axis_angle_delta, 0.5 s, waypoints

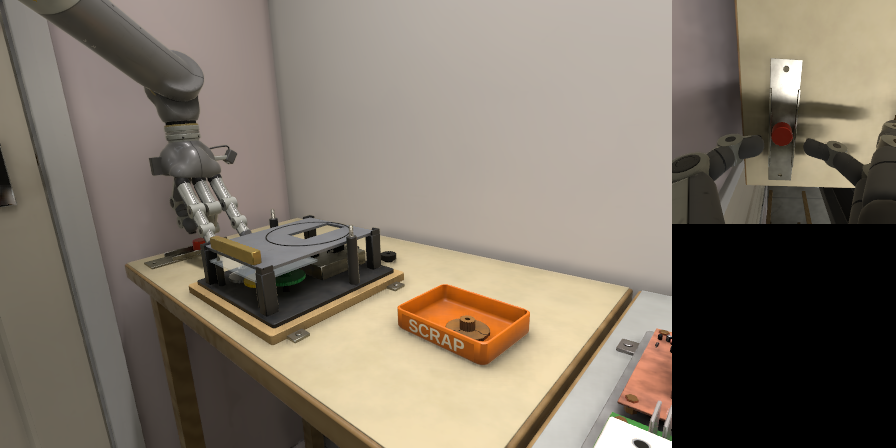R 584 261 839, -1 -2 -100, -21 -98 2, 47, tips 0 -36 158, 30 124 158, 0 34 160, -30 123 159. Camera 138 -383 1028, 79 56 -25, 57 -82 -7

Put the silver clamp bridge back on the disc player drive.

position: 0.0 0.0 -2.4; gripper: 4.8; thumb: 0.0 -0.1 0.0; index: 0.0 0.1 -0.1; middle: 0.0 0.0 0.0; ring: 0.0 0.2 -0.2
